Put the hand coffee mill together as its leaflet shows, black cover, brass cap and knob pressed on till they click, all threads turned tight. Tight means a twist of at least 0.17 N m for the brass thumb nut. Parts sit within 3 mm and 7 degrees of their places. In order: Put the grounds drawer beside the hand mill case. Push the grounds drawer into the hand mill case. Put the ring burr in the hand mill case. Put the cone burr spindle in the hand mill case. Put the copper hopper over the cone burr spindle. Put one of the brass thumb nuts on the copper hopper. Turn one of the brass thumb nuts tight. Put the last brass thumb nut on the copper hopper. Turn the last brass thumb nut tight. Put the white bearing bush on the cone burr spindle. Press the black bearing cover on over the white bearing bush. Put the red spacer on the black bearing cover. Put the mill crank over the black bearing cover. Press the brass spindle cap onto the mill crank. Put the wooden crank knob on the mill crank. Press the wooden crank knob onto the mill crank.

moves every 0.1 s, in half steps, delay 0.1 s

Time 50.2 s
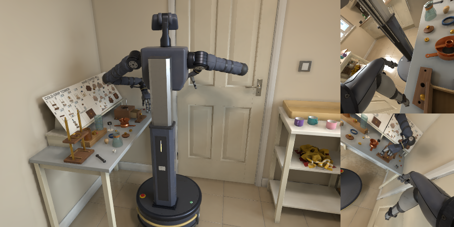C522 R532627713500600500408500539096t515488623i521606624m504606625r487607622l472604602e621583661 L442670718498600498451501587096t515512623i523397625m506394625r490460566l478461560e373602699

L507574495502466496500
L501570498504472497500
L500546500503482499500
L500518500
L500502500
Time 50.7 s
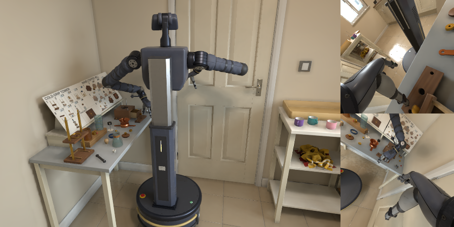C522 R532627713500600500408500539096t515488623i521606624m504606625r487607622l472604602e621583661 L444687717500600499429500570096t515512623i523397625m506394625r490460566l478461560e374608693

hold
hold
L496500500
L492500502
L489500503
L489498503
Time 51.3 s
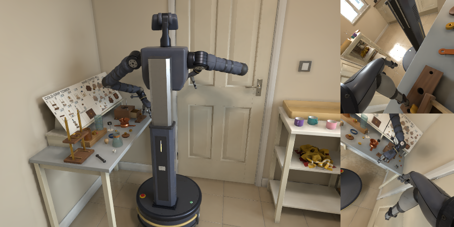C522 R532627713500600500408500539096t515488623i521606624m504606625r487607622l472604602e621583661 L444688717500600500428500570096t515512623i523397625m506394625r490460566l478461560e373607692

L489498503
L489500503
L487500502
L487500502
L489500503t501501500
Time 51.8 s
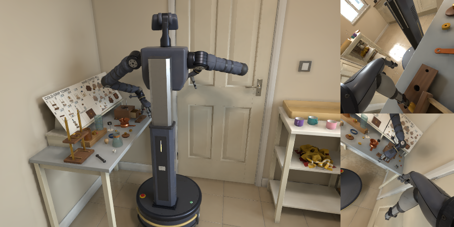C522 R532627713500600500408500539096t515488623i521606624m504606625r487607622l472604602e621583661 L441688718500600500428500570096t514512623i523397625m506394625r490460566l478461560e372606692

L489500503
L489500503
L489500503
L490500501
L490500501
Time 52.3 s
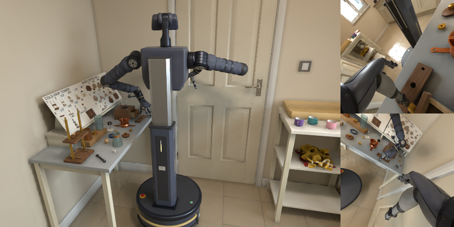C522 R532627713500600500408500539096t515488623i521606624m504606625r487607622l472604602e621583661 L438688719500600500429500570096t515512623i523397625m506394625r490460566l478461560e371605691

L489500503
L487500502
L487500502
L489498503
L489498503
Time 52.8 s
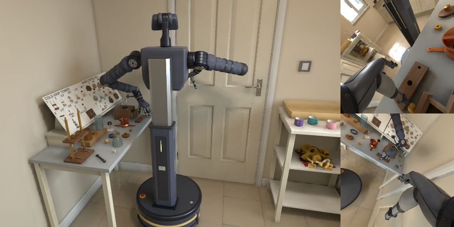C522 R532627713500600500408500539096t515488623i521606624m504606625r487607622l472604602e621583661 L434688720500600500429500570096t515512623i523397625m506394625r490460566l478461560e370604691

L489500503
L489500503
L489500503
L487500502
L488500501
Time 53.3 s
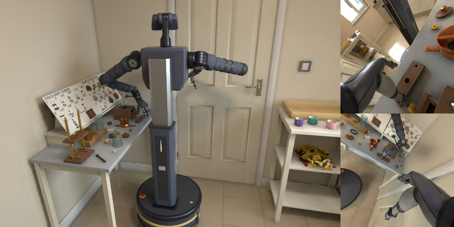C522 R532627713500600500408500539096t515488623i521606624m504606625r487607622l472604602e621583661 L432687720500600500428500570096t515512623i523397625m506394625r490460566l478461560e369602691

L490500501
L489500503
L489500503
L487500502
L487500502
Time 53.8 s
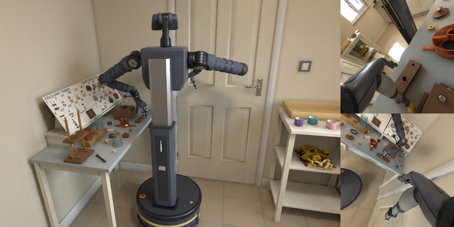C522 R532627713500600500408500539096t515488623i521606624m504606625r487607622l472604602e621583661 L429687721500600500428500570096t515512623i523397625m506394625r490460566l478461560e368601690

L487500502
L490500501
L492500502500500500500t503505499
L495502502t504507498
Lt505508498
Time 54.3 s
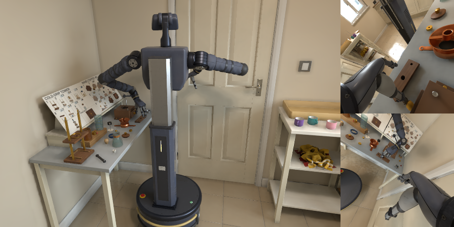C522 R532627713500600500408500539096t515488623i521606624m504606625r487607622l472604602e621583661 L427687721500600500429500570096t512507624i523397625m506394625r490460566l478461560e368601690

Lt505510497
Lt506510497
Lt506511497
Lt507511496
Lt507512496
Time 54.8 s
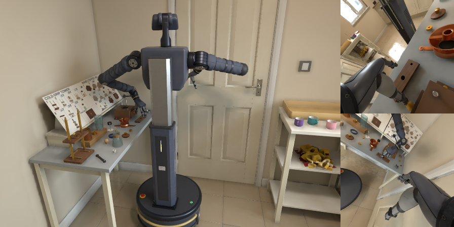C522 R532627713500600500408500539096t515488623i521606624m504606625r487607622l472604602e621583661 L427687721500600500429500571096t513508624i523396625m506394625r490460566l478461560e368601690

L491502504t507512496
L486502504t507513496
L486502506502496501500t508514495
L486502504
Lt510516494
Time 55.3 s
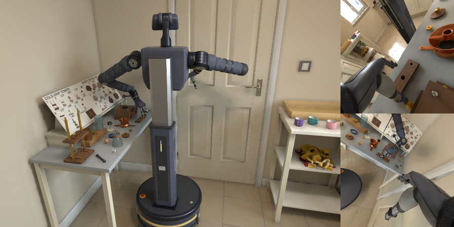C522 R533627713500600500408500539096t515488623i521606624m504606625r487607622l472604602e621583661 L427687722501600500429500570096t512507624i523396625m506394625r490460566l478461560e368600690

L489502503499498502500t511518494
Lt511519493
Lt512519493
L486502504t512520492
Lt512520492
Lt513520492
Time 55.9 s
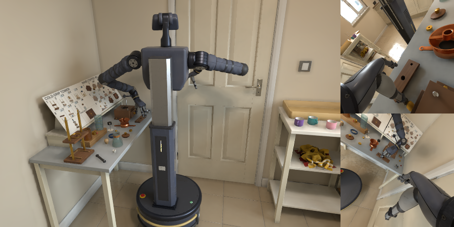C522 R533627713500600500408500539096t515488623i521606624m504606625r487607622l472604602e621583661 L427687721501600500429500571096t513508624i523396625m506394625r490460566l478461560e368601690

L484502505t513521491
L481502506
L478502507501494503500t514522490
L476502507t514523490
Lt515524489
Lt516526489
L478504507t517527488
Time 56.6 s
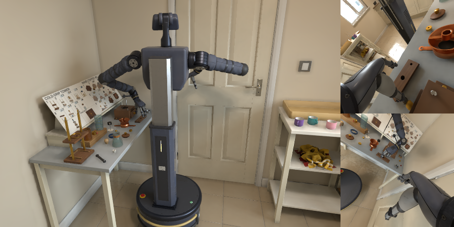C522 R533627713500600500408500539096t515488623i521606624m504606625r487607622l472604602e621583661 L427687721501600500429501571096t512507624i523396625m506394625r490460566l478461560e368600690

hold
Lt517528487
hold
Lt518529487
Lt518528487
Lt519528487
L483504507t520528487
L490502506
L490480506t520526487
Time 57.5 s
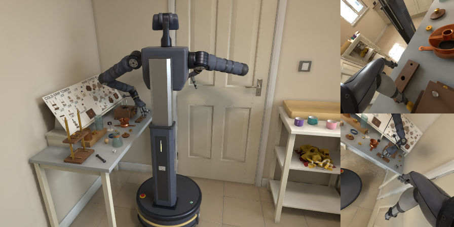C522 R533627713500600500408500539096t515488623i521606624m504606625r487607622l472604602e621583661 L427687721501600500429501571096t513509624i523396625m506394625r490460566l478461560e368601690

L490446506501492503500t519525488
L497418510503482504500t518524488
L519408510502474501500t502505497
L536408513500468500500t493490505
L543412517500466500500t489484508
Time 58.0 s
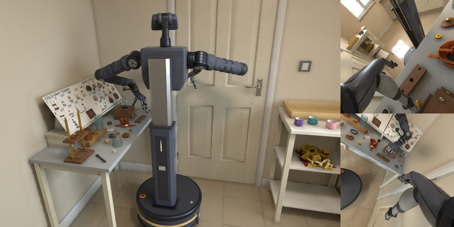C522 R532626713500600500408500538096t515488623i521606624m504606625r487607622l472604602e620583661 L429670723500600500420499560096t530529615i523396625m506393625r490460566l478461560e363592689

L545416517500466500500t489487506
L543418517500464500500t491492503
L541420513500464500500
L540420515500466500500e494470508
L542420516500466500500e497478510
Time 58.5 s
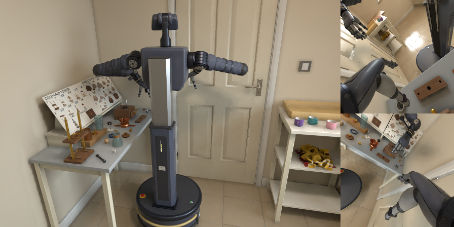C522 R532627713500600500408500539096t515488623i521606624m504606625r487607622l472604602e620583661 L441647727499600500405499531096t515513623i523396625m506393625r490460566l478461560e360584689

L543420517500464500500
L538430514500468500500
L531440510501474498500
L520462506501484498500
L508484502500494500500
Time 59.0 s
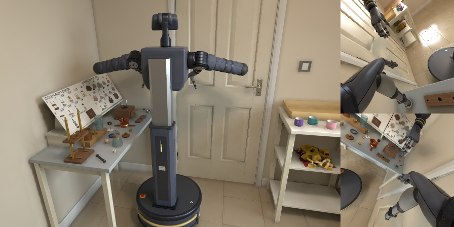C522 R532627713500600500408500539096t515488623i521606624m504606625r487607622l472604602e621583661 L451628731499600501400499504096t515512623i523396625m506393625r490460566l478461560e361580693

L502498501
hold
hold
B500500505
B500500516
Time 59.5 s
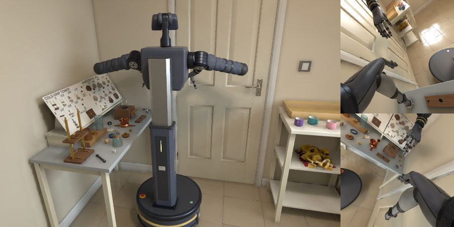C522 R532627713500600500408500539096t515488623i521606624m504606625r487607622l472604602e621583661 L452627732498600501400498502096t515512623i523396625m506393625r490460566l478461560e361581693

B500500532
R497500501 L496500498500498500500 B500500546
B500500557
R496500500 B500500565
L498500499 B500500570
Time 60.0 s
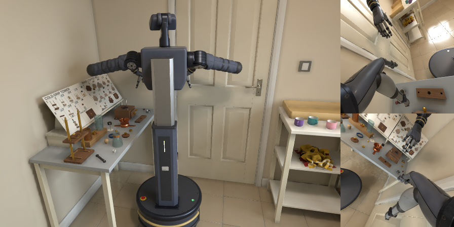C522 R519627719500600500403500524096t515488623i521606624m504606625r487607622l472604602e615583678 L436627725498600500401498486096t515512623i523396625m506393625r490460566l478461560e354580676

B500500572
R500498500 B500500570
B500500566
B500500558
B500500547
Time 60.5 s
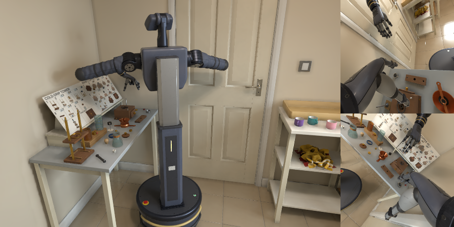C522 R495626725500600500400500498096t515488623i521606624m504606625r487607622l472604602e598583711 L413627709498600500408498461096t515512623i523396625m506393625r490460566l478461560e347580640

R503500499 B500500534
L504500502 B500500520
hold
R504500500
hold
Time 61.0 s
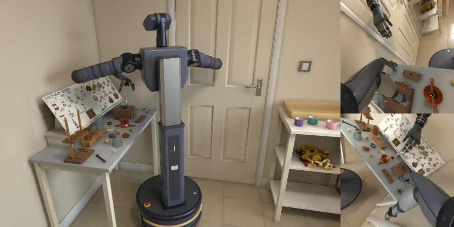C522 R486626725500600500401500489096t515488623i521606624m504606625r487607622l472604602e589583723 L407627702498600500412498453096t515512623i523396625m506393625r490460566l478461560e347581624

R500500500
L500500500
hold
hold
L490512527500488500500t500493501i500506500m500507500
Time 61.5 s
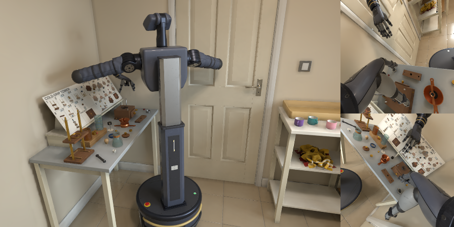C522 R487627725500600500401500489096t515488623i521606624m504606625r487607622l472604602e589583722 L407627702498600500412498453096t515512623i523396625m506393625r490460566l478461560e347581625

L478526554500476500500t500488501i500512500m500512500
L471536571500468500500t500488501i500512500m500512500
L470540577500464500500t500490501i500511500m500512500
L477542576503464499500i500505500m500510500
L487544575502464501500t500498499i500505500m500505500
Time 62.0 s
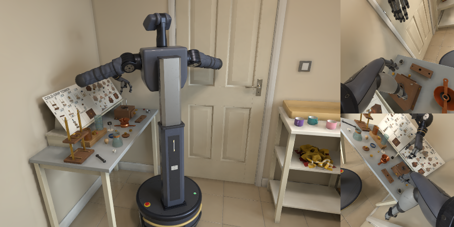C522 R487627725500600500401500489096t515488623i521606624m504606625r487607622l472604602e589583722 L401636718499600499427498432071t515497626i523412625m506409625r490460566l478461560e349589632

L498546572502464501500t500497498m501503500
L507548572502464501500t500501500i500503500m500503500
L518550569502464501500t501487500i500508500m500509499r500500498l501500498
L528554567502464501500t500496500i500502500m500501500r499500500l501500500
L534556564502464501500t501485499i500505500m500505499r500500498l500500498
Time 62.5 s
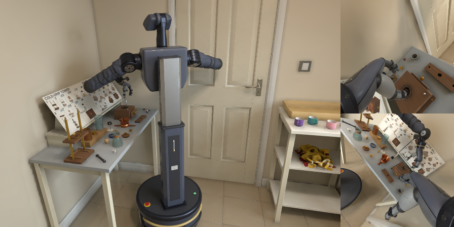C522 R487627725500600500401500489096t515488623i521606624m504606625r487607622l472604602e589583722 L402649738499600498453498412056t515490625i523419625m506419625r490460565l479461559e356602644

L539556562502462501500t500504500i500495500m500496501r500500501l500500501
L544556558502462501500
L549554553502464501500t499507500
L555552545502464501500
L562548536502464501500
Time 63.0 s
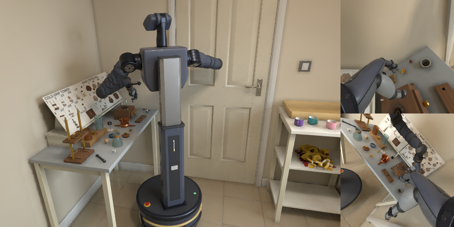C522 R487627725500600500401500489096t515488623i521606624m504606625r487607622l472604602e589583722 L412663752500600498483498402061t515491625i523415625m506415626r490460566l479461560e371617658

L572546527502464501500
L577544521502462501500
L583542515502462501500
L582544508502466501500
L565548506502472501500
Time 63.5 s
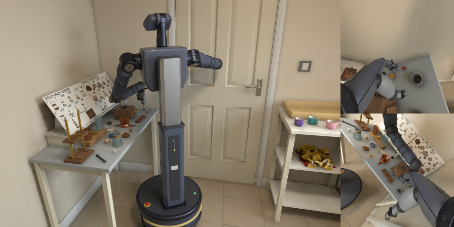C522 R487627725500600500401500489096t515488623i521606624m504606625r487607622l472604602e589583722 L434676760501600499520499402061t515491625i523415625m506415626r490460566l479461560e394630666

L544548503502480501500
L522530501
L507510499
hold
hold
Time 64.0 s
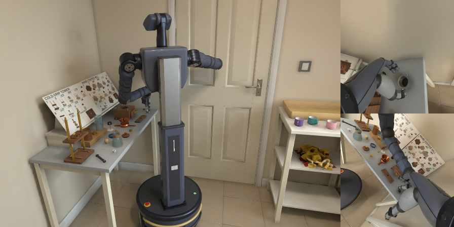C522 R487627725500600500401500489096t515488623i521606624m504606625r487607622l472604602e589583722 L442684761500600500532500405061t515491625i523415625m506415626r490460566l479461560e407634668

hold
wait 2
L497520501e496498503
L496538500
L496542500
L500536500500502500500
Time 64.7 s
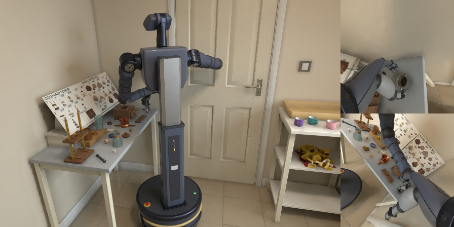C522 R487627725500600500401500489096t515488623i521606624m504606625r487607622l472604602e589583722 L441688761500600500531500405061t515491625i523415625m506415626r490460566l479461560e407634668

L500522500
hold
hold
Lt500496500i500504500m500504500
Lt500495500i500505500m500505500
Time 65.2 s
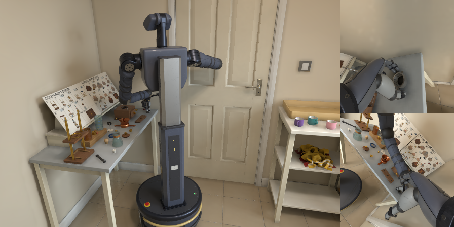C522 R487627725500600500401500489096t515488623i521606624m504606625r487607622l472604602e589583722 L441693761500600500531500405061t515491625i523415625m506415626r490460566l479461560e408634668

Lt500495500m500505500
Lt500496500i500505500m500506500
Lt500496500i500505500m500506500
Lt500496500i500505500m500506500
Lt500496500i500505500m500506500
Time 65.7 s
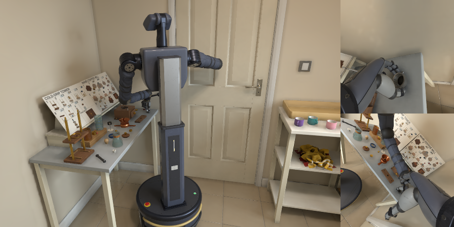C522 R487627725500600500401500489096t515488623i521606624m504606625r487607622l472604602e589583722 L441693761500600500531500405046t515484625i523423625m506424626r490460566l479461560e408634668

Lt500496500i500505500m500506500
Lt500501500i500505500m500501499
Lt500499500i501500500m500502499
Lt500492498i500502499m500505498r500500499l500500499
Lt501484497i500505499m500508498r500500497l500500497
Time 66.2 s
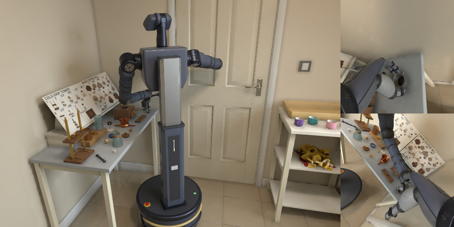C522 R487627725500600500401500489096t515488623i521606624m504606625r487607622l472604602e589583722 L441693761500600500531500405042t515484625i524427626m506427626r490460566l479461560e408634668

Lt501481496i499508498m500509497l501500497
Lr500500497
L500498500i499509498m500510497r500500497l501499498
L500488500l501500498
L500476500r500500497l500500498
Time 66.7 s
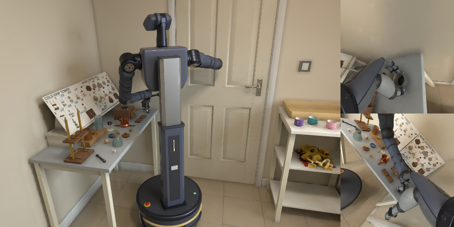C522 R487627725500600500401500489096t515488623i521606624m504606625r487607622l472604602e589583722 L441693761500600500531500405038t515482624i524428625m506428625r490460562l479460556e408634668

L500470500r500500497l500500498
L500470500
L500480500m500508498r500499498l500499498
hold
hold
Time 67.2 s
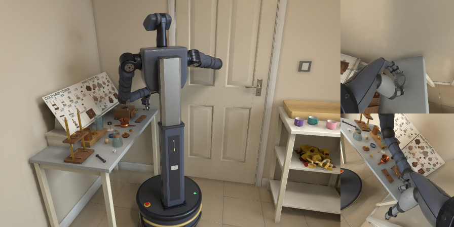C522 R487627725500600500401500489096t515488623i521606624m504606625r487607622l472604602e589583722 L441687761500600500531500405038t515482624i524428625m506429625r491460558l479460553e406634668

Lr499499499l500499499
L497494501
L489472508500508500500
L475446516500520500500r500499499l500499499
L462434525500528500500
L454432530501534498500e438460523
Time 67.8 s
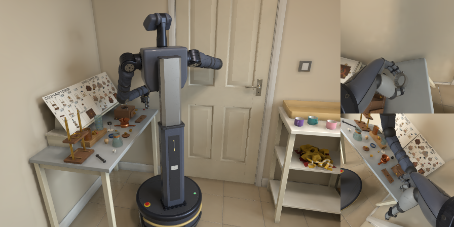C522 R487627725500600500401500489096t515488623i521606624m504606625r487607622l472604602e589583722 L438681763500600500524500403038t515482624i524428625m506429625r490458557l478458551e402632669

L453432532499536497500
L452434531498536499500
L452438526501536498500
L449444523501536498500
L445452514498536499500
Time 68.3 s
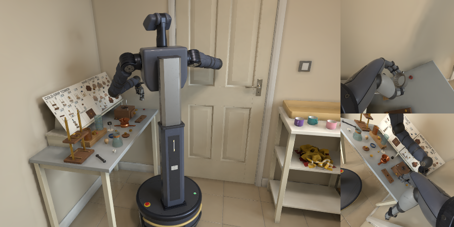C522 R487627725500600500401500489096t515488623i521606624m504606625r487607622l472604602e589583722 L426663771501600500491500400038t515482624i524428625m506429625r490458556l478458551e387620675

L439460504498536499500
L435472494501536498500
L432482484501534498500
L432492470498534499500
L433500460498536499500t502482497r500499499
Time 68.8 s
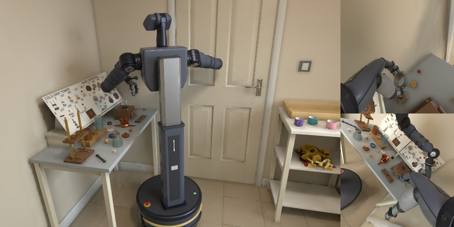C522 R487627725500600500401500489096t515488623i521606624m504606625r487607622l472604602e589583722 L409654771501600499459500409038t515482624i524428625m506429625r490458556l478458551e375611674

L441506453498536499500
L452512445498536499500
L466518436498536499500
L475522428500536500500
L483524423500538500500
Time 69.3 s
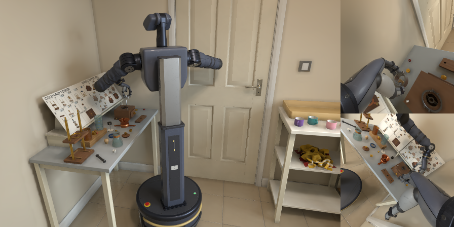C522 R487627725500600500401500489096t515488623i521606624m504606625r487607622l472604602e589583722 L394656757501600498431499428038t515481624i524428625m506429625r490457555l478458551e366608665

L489528424498536499500
L493536437498528499500
L494540456498520499500
L498526478
L499508493
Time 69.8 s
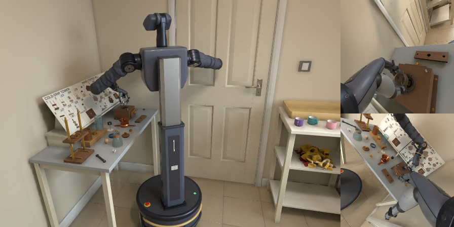C522 R487626725500600500401500489096t515488623i521606624m504606625r487607622l472604602e589583722 L391665739501600498413499451038t515481624i524428625m506429625r490457555l478458551e363609654

hold
hold
hold
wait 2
L500500500500502500500
L500504500
